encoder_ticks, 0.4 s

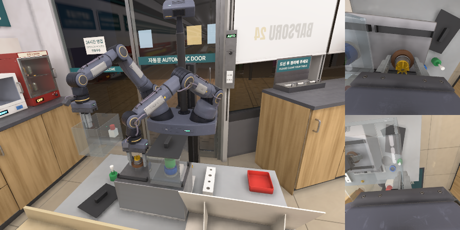R joints 2 28 -12 74 -14 75 -10, 525 -359 1096, 0 1 -100, 0 -100 -1, 4. L joints -31 72 1 55 -20 65 42, 558 -103 926, 0 0 -100, 1 -100 0, 62. Torso joints 575. Base. Camera 1234 289 1460, -89 -27 -37, -26 96 -7
2073,2367,1910,2886,1889,2896,1936,4,1700,2863,2057,2674,1821,2789,2523,62,575,0,0,2048

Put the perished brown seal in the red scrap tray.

2076,2364,1911,2884,1895,2899,1933,0,1698,2855,2058,2675,1822,2795,2522,46,576,0,0,2048
